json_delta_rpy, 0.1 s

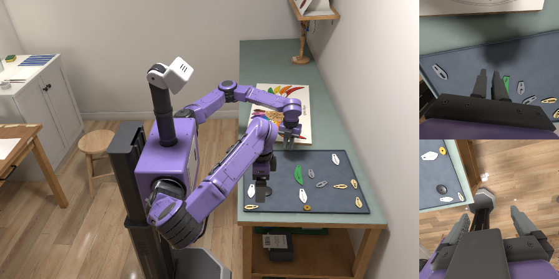R 376 -196 1152, 0 0 -100, 0 -100 0, 94. L 533 298 934, 0 1 -100, 94 -34 0, 16. Base. Camera 331 -945 1893, -11 80 -59, 99 9 -6

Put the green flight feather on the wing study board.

{"left": {"position": {"x": 6.7, "y": -19.8, "z": -3.1}, "rotation": {"roll": 0.1, "pitch": 0.2, "yaw": 3.4}}}
